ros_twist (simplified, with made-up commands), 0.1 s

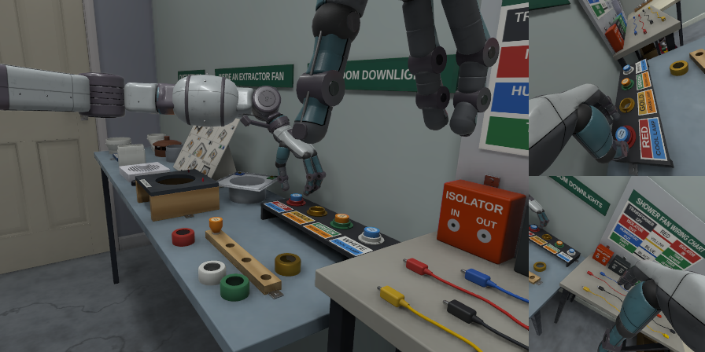R 552 -369 356, 0 0 -100, 100 0 0, 119, tips 21 -14 152, 30 130 154, 6 130 155. L 898 227 96, 2 -1 -100, -43 90 -1, 49, tips 23 -23 153, 29 -93 154, 6 -93 154. Base. Camera 332 -561 379, 49 83 -25, 86 -50 1

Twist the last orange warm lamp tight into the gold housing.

right_twist: {linear: {x: 0.000, y: 0.000, z: 0.000}, angular: {x: 0.00, y: 0.00, z: 0.00}}
right_gripper: {position: 0.119}
right_thumb: {thumb_x: 0.000, thumb_y: 0.000, thumb_z: 0.000}
right_index: {index_x: 0.000, index_y: 0.000, index_z: 0.000}
right_middle: {middle_x: 0.000, middle_y: 0.000, middle_z: 0.000}
left_twist: {linear: {x: -0.110, y: -0.005, z: 0.032}, angular: {x: 0.00, y: -0.01, z: 0.47}}
left_gripper: {position: 0.048}
left_thumb: {thumb_x: -0.009, thumb_y: 0.001, thumb_z: 0.000}
left_index: {index_x: 0.000, index_y: 0.000, index_z: 0.000}
left_middle: {middle_x: 0.000, middle_y: 0.000, middle_z: 0.000}
cmd_vel: {linear: {x: 0.000, y: 0.000}, angular: {z: 0.00}}
